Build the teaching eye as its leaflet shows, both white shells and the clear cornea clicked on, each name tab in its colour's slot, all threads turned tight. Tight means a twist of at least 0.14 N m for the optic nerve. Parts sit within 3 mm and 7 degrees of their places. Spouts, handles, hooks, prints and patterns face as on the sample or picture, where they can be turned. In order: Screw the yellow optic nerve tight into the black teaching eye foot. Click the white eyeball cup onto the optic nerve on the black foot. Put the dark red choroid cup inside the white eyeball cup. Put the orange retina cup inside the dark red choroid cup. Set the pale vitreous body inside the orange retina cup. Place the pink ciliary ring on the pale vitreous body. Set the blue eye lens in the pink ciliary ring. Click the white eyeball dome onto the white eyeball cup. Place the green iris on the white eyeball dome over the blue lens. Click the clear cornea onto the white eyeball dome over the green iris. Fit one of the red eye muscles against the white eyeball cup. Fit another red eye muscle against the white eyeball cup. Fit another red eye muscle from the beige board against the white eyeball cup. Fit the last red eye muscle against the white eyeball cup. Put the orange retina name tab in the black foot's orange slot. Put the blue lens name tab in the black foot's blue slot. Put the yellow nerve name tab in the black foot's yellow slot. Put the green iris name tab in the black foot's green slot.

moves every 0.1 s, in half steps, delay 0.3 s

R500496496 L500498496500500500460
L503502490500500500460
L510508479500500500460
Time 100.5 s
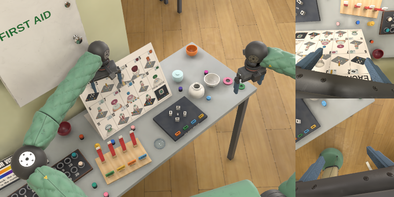C551 R589789488500600500593500538110e696758425 L432781494500600500407500462110e380743379

L512526461500498500460
L512548443500494500471
L503564431500492500500e463528468
L489572431500492498500e460530462
R498498498 L475578432500492498500e455538456
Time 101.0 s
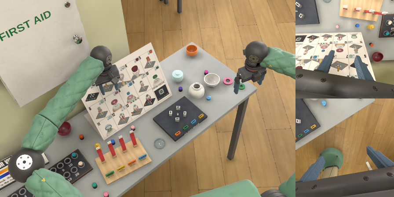C551 R589789488500600500593500538110e696758425 L435786488499600500408499461044e378744377

L464580437500492500500e458544458
L458580442500492500500e460544458
L452580444500492500500e459546454
L447578447500492500500e463544455
L445576449500492498500
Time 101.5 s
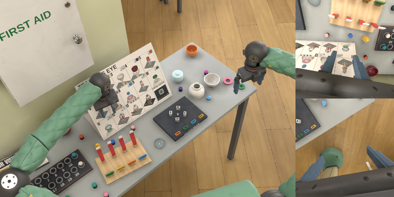C551 R589789488500600500593500538110e696758425 L430806471500600500411500454042e366752363

L447572453500492500500
L452566457500494500500
L460552466
L474532478500498500500e490516485
L487514489
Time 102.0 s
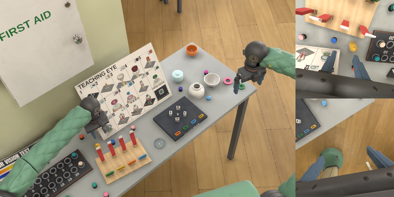C551 R589789488500600500593500538110e696758425 L416828458500600500415500448042e355763348

L495502494
hold
hold
hold
hold
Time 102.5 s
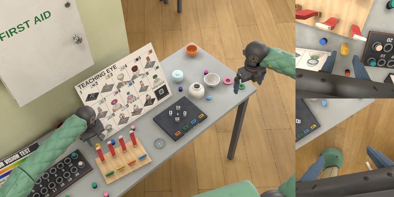C551 R589789488500600500593500538110e696758425 L411834453500600500415500447042e352767342

L500496496
hold
L498496496
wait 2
R498496498 L500500498
R486494501 L500512498
R467492507 L500528500
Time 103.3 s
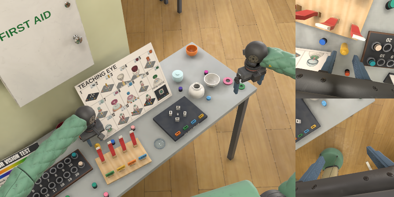C551 R589789488500600500593500538110e696758425 L411834453500600500415500447042e352767342

R437488518 L498548500
R416486528e429434551 L498558500
R410488529e421434552 L498546498
R418494524e424448550 L500524496500500500477
R445504515 L502508496
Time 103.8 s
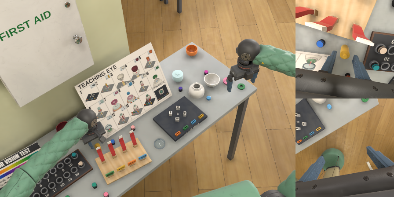C551 R579788491500600500593500538110e691752429 L411842454500600500415500447042e352770343

R471510509
R490508501
hold
hold
L500498498500500500493
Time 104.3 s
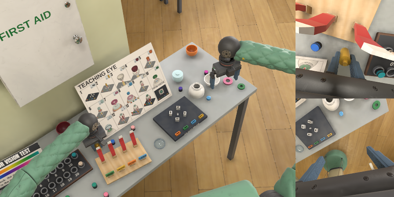C551 R564789496500600500593500538110e677741438 L411848454500600500415500447025e352773344

L500498498500500500504
L500496498
L500488498
L502476500
L515460505e510482519
L529446509e515474529
L548434517e522468542
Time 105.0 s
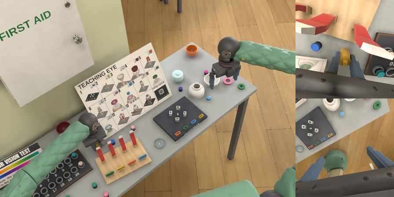C551 R564789496500600500593500538110e676742438 L411847454500600500415500447025e351773343

L560434522e527470552
L563440524e530472555
L554448519e527476548
L535464513
L521476506
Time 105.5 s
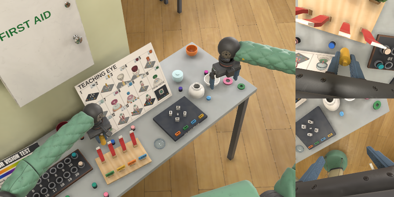C551 R564789496500600500593500538110e676742438 L421833458500600500415500447025e355765350

L508488501
hold
L500498498
hold
hold
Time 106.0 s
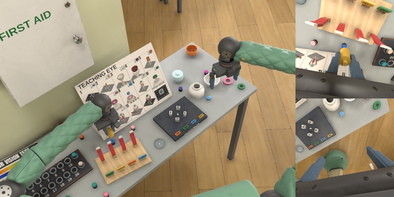C551 R564789496500600500593500538110e676742438 L430825461500600500415500447025e359760356

hold
hold
R497494494
hold
R500494496
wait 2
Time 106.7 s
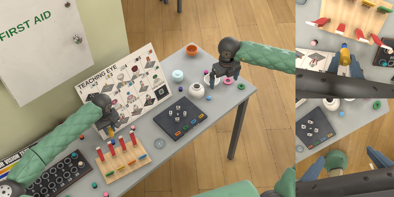C551 R564789496500600500593500538110e676742438 L430825461500600500415500447025e359760356

B501498500
B506489500
B514476500
B521464500
B526456500
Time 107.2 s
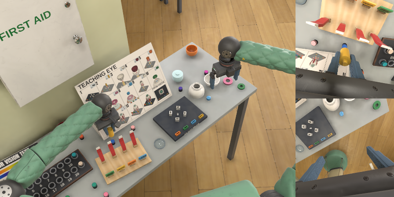C551 R564788496500600500593500538110e677742438 L430825462500600500415500447025e360761357

B528452500
B526454500
B523460500
B517470500
B510482500
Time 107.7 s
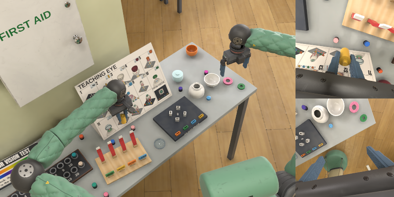C551 R580789517500600499593500538110e690742456 L446826482500600499415499447025e374761375

hold
hold
hold
hold
hold
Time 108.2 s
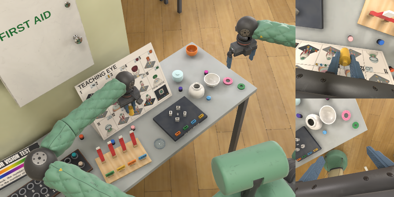C551 R587788526500600500593500538110e699741468 L453825491500600500415500447025e382761385

hold
hold
hold
R490508503500502500492 L510498497500496500500
R483526514500508500500 L528502501500490500500
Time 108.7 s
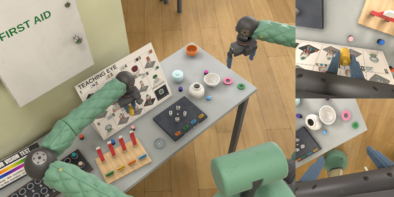C551 R587789526500600500593500538110e700742468 L453825492500600500415500447025e383761387

R472548525500518500500 L555506507500474500500
R461562534500528500500e450494541 L577508508500456500500e534488557
R454572539500534500500e445508552 L597508511502440500500e547482570
R454574541502538500500e445526558 L609510509502430500500e556478577
R456574539502538500500 L611512509502428498500e560482579
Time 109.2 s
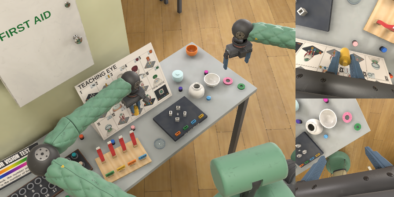C551 R582796530500600499596500529102e697742471 L461826492500600499424499435025e385760391

R454572539502536500500 L612510511500426498500e564480578
R451572537502536500500 L614510511502426500500
R452574539502538500500 L609512509502428500500
R457574536500536502500e441536550 L593516507502440498500
R465566530500528502500e454552547 L571518507500456498500
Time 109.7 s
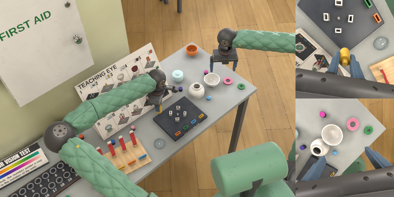C551 R570817542501600500600499495102e683745483 L491830497500600500479499402025e399752409

R476552518502518500500e465544536 L546518501500474500500
R487532507502510500500 L522516500500488500500
R494512501 L506508497
hold
hold
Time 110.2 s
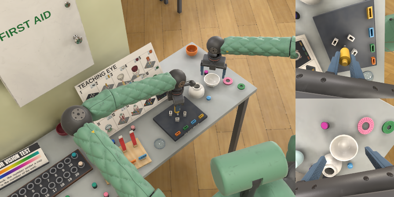C551 R561835550500600500595499470102e672752493 L511835499499600500520500402025e413749423

hold
hold
hold
hold
R500496498
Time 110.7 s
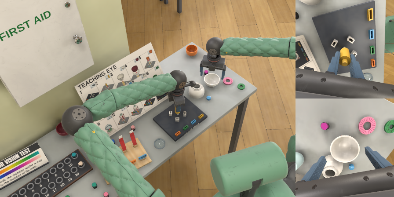C551 R561836550500600500595500469102e671753493 L511836499500600500521500402025e414750424

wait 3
L500502498
L502506500
L502508500
L500506498
L500506498
R500496496 L500506498
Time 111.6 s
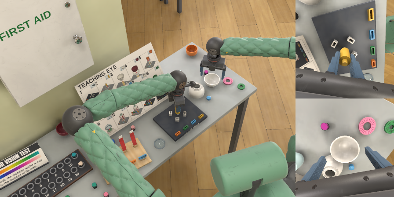C551 R561836550500600500595500469102e671753493 L511837499500600500521500402025e414750425

L500508498
L498510498e507510511
L498510498
L500508498
L500506496
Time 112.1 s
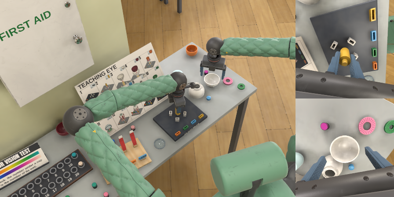C551 R561836550500600500595500469102e671753493 L512840499500600500521500402025e414752426

hold
hold
L500500498500546500500
L500500498500590500500e495536511
L500500498500610500500
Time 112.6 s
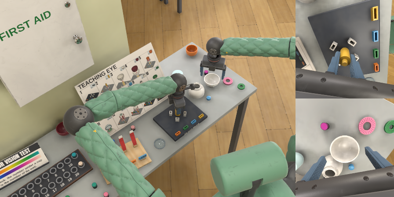C551 R561836550500600500595500469102e671753493 L511842499500600500521500402025e415752426

L500500498500606500500e495536511
L500500496500582500500
L500500496500552500500
L500500496498540500500
L500500496498538500500
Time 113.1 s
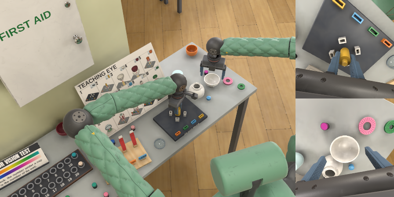C551 R561836550500600500595500469102e671753493 L511842499499600500445500417025e413757426

L500500496498538500500e503514508
L500500496498542500500
L500500496498568500500
L500500496498594498500e499532510
L500500496498608500500
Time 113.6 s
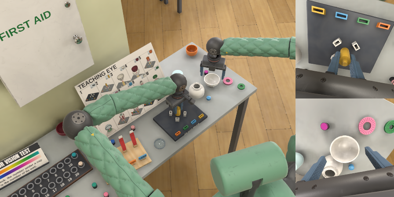C551 R561836550500600500595500469102e671753493 L511842500500600500418500443025e412760427

L500500496498614500500e499534510
L500500496498612500500
L500500496498604500500e503532512
L500500496496580500500
L500500496498554500500
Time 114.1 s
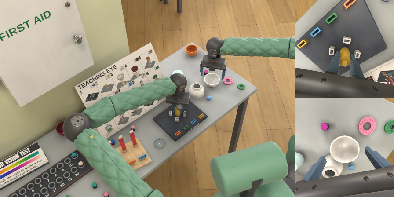C551 R561836550500600500595500469102e671753493 L511842500500600500404500529025e410765427

L500500496498540500500e505512508
L500500496498538500500
L500500496498538500500
L500500496498542500500
L498500496498568500500e505520510
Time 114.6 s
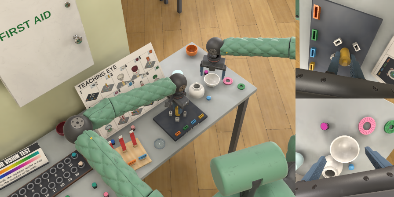C551 R561836550500600500595500469102e671753493 L511842499500600500437500578025e410769427

L498500496498596500500
L498500496498610500500e505522510
L498500496498606500500
L500500496498580500500
L498500496498554500500
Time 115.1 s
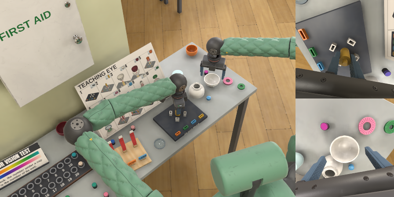C551 R561836550500600500595500469102e671753493 L511842499499600500495500600025e409772428

L498500496498542500500
L498500496498536502500e509506509
L498500496498536502500
L498500498498542502500
L498500498498566500500
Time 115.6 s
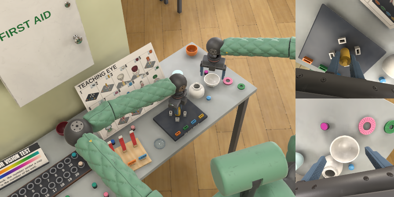C551 R561836550500600500595500469102e671753493 L511842499500600500553500585025e408775428

L498500498498594500500e507516509
L498500498498608502500
L498500498498606502500
L498500498498582500500e505518508
L498500498498554500500
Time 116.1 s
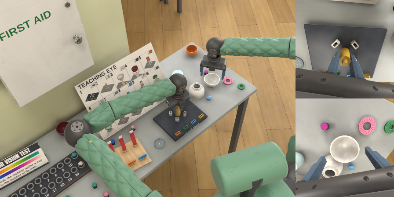C551 R561836550500600500595500469102e671753493 L511842499499600500592500538025e408777428

L498500498498540502500
L498500498498538502500
L500500498498538500500
L500500498500542500500e507508507
L500500498500566500500
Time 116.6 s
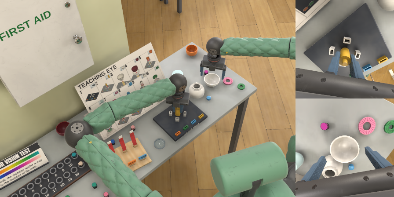C551 R561836550500600500595500469102e671753493 L511842499499600500598501478025e408779428

L500500498498586500500
L500500498500562500500
L500500498500526500500
hold
hold
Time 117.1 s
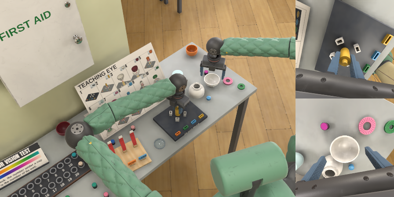C551 R561836550500600500595500469102e671753493 L511842499499600500571500429025e408781428

L498498496500498500510
L498496496502492500500e502500502
L498496496502456500500e502498502
L498496496500418500500
L500498496500400498500e507496505
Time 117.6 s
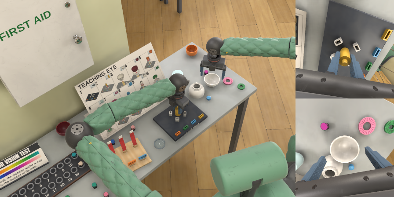C551 R561836550500600500595500469102e671753493 L511842499499600500567500426034e408782428

L500498498500394500500
L498496498500394500500
L500496498500394500500e507496505
L500496498500398500500
L500496498500396500500e507494505
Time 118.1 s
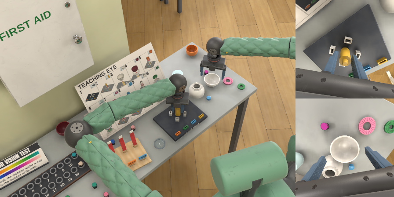C551 R561836550500600500595500469102e671753493 L511842499499600500600501497035e408779428

L498498496500396500500
L498496496500398500500e504496504
L500498498500396500500
L500496498500394500500e509490505
L500498498500396500500
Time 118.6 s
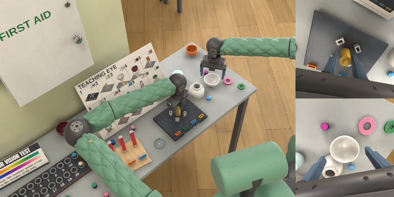C551 R561836550500600500595500469102e671753493 L511842499500600499559501581035e408776428

L500496498500396500500e509490505
L500498498500396500500
L500496498500394500500
L500498496500394500500e509490505
L500496496500396500500
